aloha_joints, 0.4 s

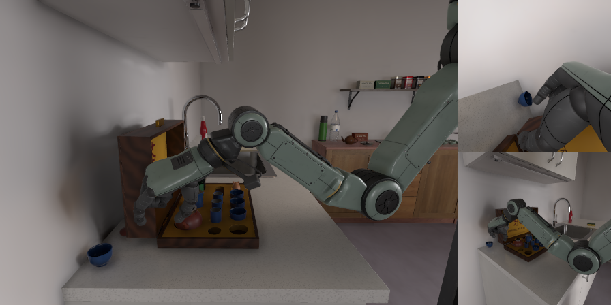R joints -14 31 95 -8 -73 -23, 783 135 107, 35 -29 -89, 86 47 18, 37, tips 19 18 149, 19 94 150, 8 52 89, -13 48 79. Torso joints 656. Base. Camera 628 582 354, 3 -97 -23, -100 -3 0
[-0.236, 0.537, 1.655, -0.136, -1.280, -0.402, 0.32, 0.019, 0.018, 0.149, 0.019, 0.094, 0.150, 0.008, 0.052, 0.089, -0.013, 0.048, 0.079, 0.656, 0.000, 0.000, 0.000]

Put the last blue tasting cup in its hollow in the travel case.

[-0.234, 0.692, 1.369, -0.106, -1.182, -0.643, 0.32, 0.019, 0.018, 0.149, 0.019, 0.094, 0.150, 0.007, 0.053, 0.089, -0.013, 0.048, 0.079, 0.656, 0.000, 0.000, 0.000]
